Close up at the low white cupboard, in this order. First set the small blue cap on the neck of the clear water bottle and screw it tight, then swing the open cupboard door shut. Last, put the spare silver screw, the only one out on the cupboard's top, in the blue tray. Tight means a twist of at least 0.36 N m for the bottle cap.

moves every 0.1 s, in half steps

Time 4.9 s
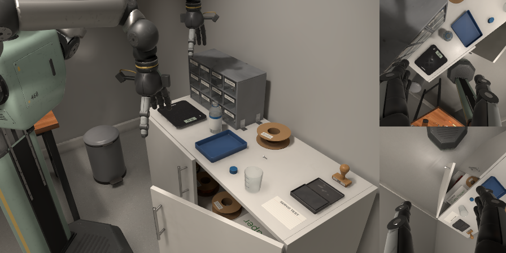C532 R466617454500600500522500598126t500425645i523574647m500574647r477574647e398535418 L495611576499600500477500403126t500576645i523426647m500426647r477426647e422536595

R496498498 L496498498
hold
L496500498500498500500
L496502495500494500500
L496504495499492497500
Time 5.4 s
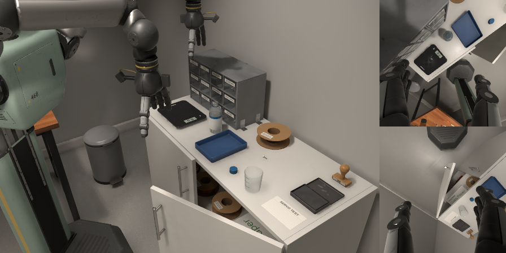C532 R466617454500600500522500598126t500425645i523574647m500574647r477574647e398535418 L495612575499600500480500402126t500576645i523426647m500426647r477426647e422536595

L495506493499488497500
L495506493496484498500
L494510490496480498500e499504506
L493512487496478498500e498502508
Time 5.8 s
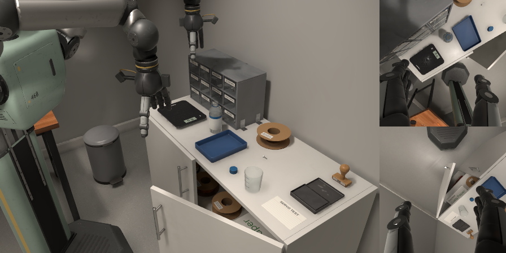C532 R466617454500600500522500598126t500425645i523574647m500574647r477574647e398535418 L495614574501600498493498400126t500576645i523426647m500426647r477426647e421537598

L492512485495474497500e498506512
L492514482493472496500e498510517
L491514479493468496500e497512519
L490514476491466495500e496512520
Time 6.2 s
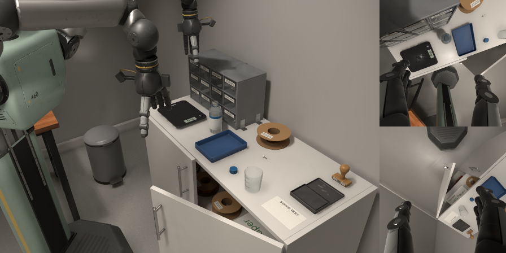C532 R466617454500600500522500598126t500425645i523574647m500574647r477574647e398535418 L493618570505600494516493402126t500576645i523426647m500426647r477426647e419538602

L489514474488464496500e495512522
L489512469488462498500e497514523
L489512465486458497500e496516525
L488512464484456496500e493518526
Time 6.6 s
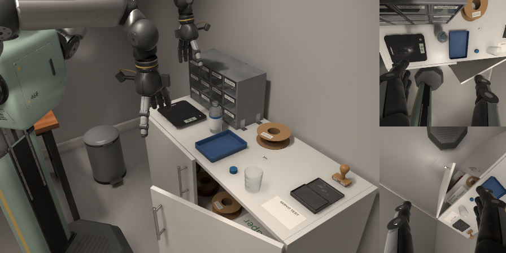C532 R466617454500600500522500598126t500425645i523574647m500574647r477574647e398535418 L492621563510599486545483412126t500576645i523426647m500426647r477426647e417541608

L485510460483454498500e492518528
L485508460481454497500e493520526
L489506462480454496500e492522528
L492506464480450494500
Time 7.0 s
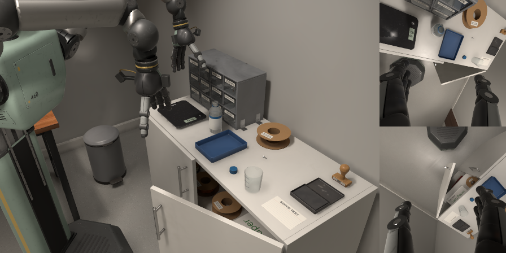C532 R466617454500600500522500598126t500425645i523574647m500574647r477574647e398535418 L490623554519596478571471436126t500576645i523426647m500426647r477426647e415546615

L496504466480448491500
L503502470479444489500
L511498479479442484500e497530526
L519494490480442478500e499534527
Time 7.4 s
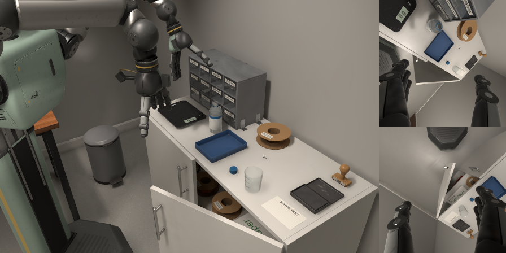C532 R466617454500600500522500598126t500425645i523574647m500574647r477574647e398535418 L492623549539589475586455476126t500576645i523426647m500426647r477426647e413551621

L524488502478444473500e498536524
L527480510479446468500e498532521
L526472514481452467500e500528516
L525466518481458467500e500526513
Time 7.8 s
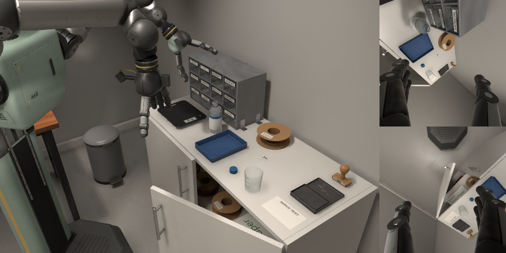C532 R466617454500600500522500598126t500425645i523574647m500574647r477574647e398535418 L499618552567572483574435518126t500576645i523426647m500426647r477426647e412558626

L521462520479462466500e500528513
L515460519481466467500e501522512
L507458520480470469500e499520511
L504458518480474469500e497518510
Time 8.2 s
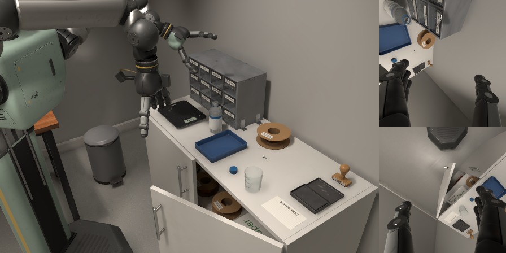C532 R466617454500600500522500598126t500425645i523574647m500574647r477574647e398535418 L503609557585552492550426545126t500576645i523426647m500426647r477426647e411564630

L502458517481478472500e498516508
L500460513482482474500e498516508
L496464512483484477500e499512506
L494470511487488482500e500510504
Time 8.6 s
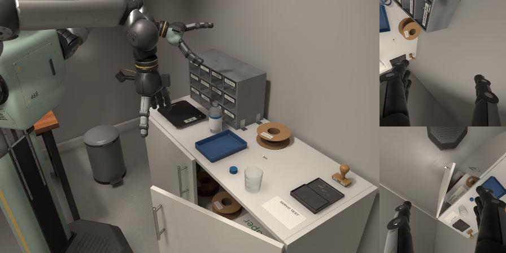C532 R466617454500600500522500598126t500425645i523574647m500574647r477574647e398535418 L504601560594535497529426560126t500576645i523426647m500426647r477426647e410567632

L495474509491490484500
L495480504493494487500
L495488502495496493500
L496492500497498496500
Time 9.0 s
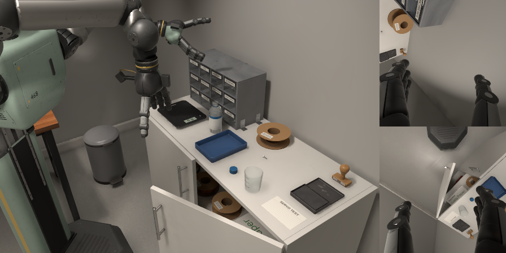C532 R466617454500600500522500598126t500425645i523574647m500574647r477574647e398535418 L503598562596528500521427565126t500576645i523426647m500426647r477426647e410568632

hold
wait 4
L495496497
hold
L495496497
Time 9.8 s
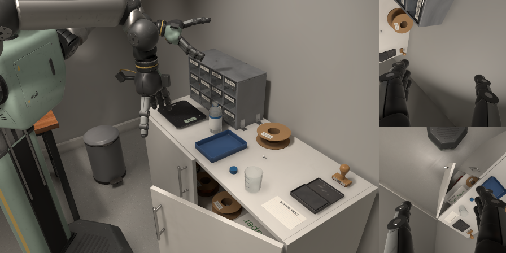C532 R466617454500600500522500598126t500425645i523574647m500574647r477574647e398535418 L503597561596527500521427565126t500576645i523426647m500426647r477426647e410568632

hold
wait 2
L496498503498498499500
L498496512496496498500
L497496526492492498500
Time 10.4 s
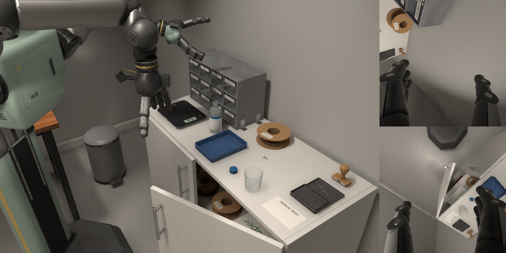C532 R466617454500600500522500598126t500425645i523574647m500574647r477574647e398535418 L503597563596527501520428567126t500576645i523426647m500426647r477426647e409569633

L497498539488488496500e483508511
L497498548487484495500e479508514
L495500556482482495500e475514516
L494504562478480495500e472518519
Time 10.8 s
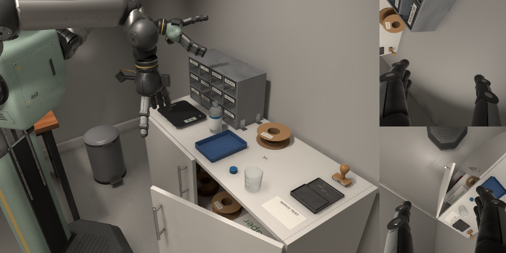C532 R466617454500600500522500598126t500425645i523574647m500574647r477574647e398535418 L503597574597525509510436576126t500576645i523426647m500426647r477426647e404572637

L493508564476478494500e471528521
L492514566472478494500e473532520
L488520564470476493500e477536517
L487526559468476492500e476542515
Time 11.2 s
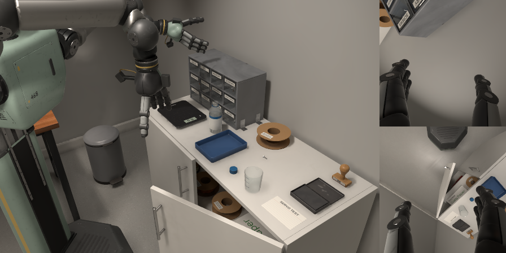C532 R466617454500600500522500598126t500425645i523574647m500574647r477574647e398535418 L502600589595523520493453588126t500576645i523426647m500426647r477426647e397580641

L488534548465478493500e480546512
L490536536462480491500e485550510
L490542522462482491500
L494544508464486492500e496554503
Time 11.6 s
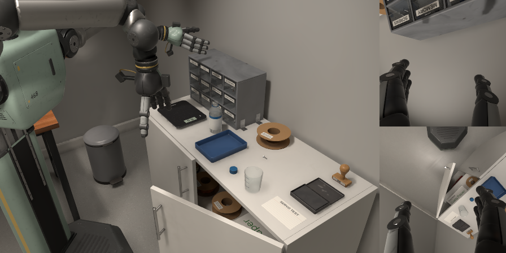C532 R466617454500600500522500598126t500425645i523574647m500574647r477574647e398535418 L500609597593524527477481596126t500576645i523426647m500426647r477426647e394593644

L496544495463488494500e504556497
L499540481463490494500e514556491
L501536469467492494500e523554487
L502534458470496493500e521554486
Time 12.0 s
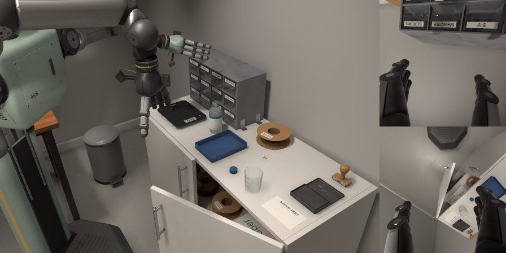C532 R466617454500600500522500598126t500425645i523574647m500574647r477574647e399535418 L501617596592527527470506595126t500576645i523426647m500426647r477426647e396605642

L503528452472498494500e526548482
L502520449473500495500e527540478
L503512447476500494500e529532479
L501512451481500497500e530526482
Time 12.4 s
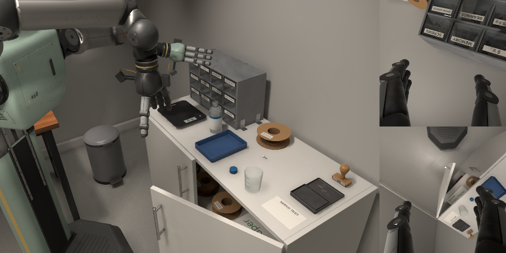C532 R466617454500600500522500598126t500425645i523574647m500574647r477574647e398535418 L502624584593529522469530590126t500576645i523426647m500426647r477426647e402614638

L500506457486502497500e523520483
L499502463488502496500e518516487
L499500472490502497500e515510490
L498498483
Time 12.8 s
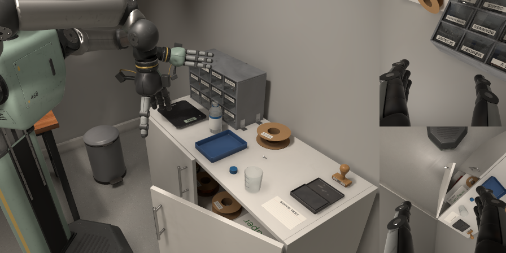C532 R466617454500600500522500598126t500425645i523574647m500574647r477574647e398535418 L503626577594529518471539587126t500576645i523426647m500426647r477426647e406617635

L498498492
L496496495
hold
hold
